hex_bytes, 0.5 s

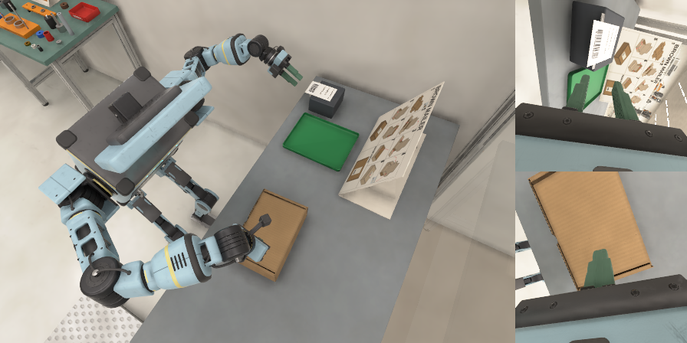R -63 905 298, 24 92 31, 79 0 -61, 0. L 96 916 982, 73 47 -49, 40 -88 -26, 36. Base. Camera 1864, -6 86 51, 100 7 0

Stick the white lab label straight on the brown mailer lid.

800800800800800800FEF9A37CD7897378687C4AB4800800800
